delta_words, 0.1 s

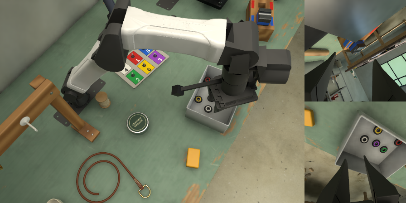R 134 595 276, 15 99 5, -22 -1 98, 34. L 255 557 717, 58 65 -49, 80 -56 21, 75. Camera 701, -5 90 44, 100 6 0

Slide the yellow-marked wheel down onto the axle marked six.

R tipaway 0 open 1 L right 0
